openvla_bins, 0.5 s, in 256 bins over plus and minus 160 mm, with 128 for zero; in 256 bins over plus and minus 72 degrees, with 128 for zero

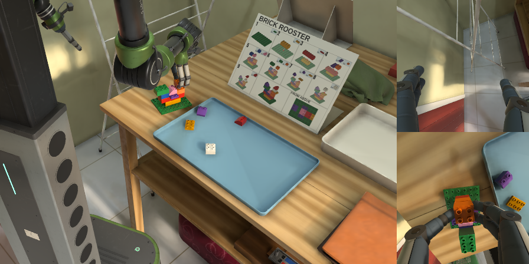R -71 -188 1509, -1 77 64, 47 56 -68, 25, tips 0 -19 144, 12 23 146, -12 23 146. L -492 -378 1545, 12 13 98, 56 81 -18, 126, tips 0 75 145, 12 -74 147, -12 -74 147. Base. Camera 951, 4 -75 -66

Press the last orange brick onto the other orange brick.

127 130 130 128 128 128 21 128 128 128 128 128 128 128 128 128 128 128 128 128 128 128 255 128 128 128 128 128 128 128 128 128 128 128 128
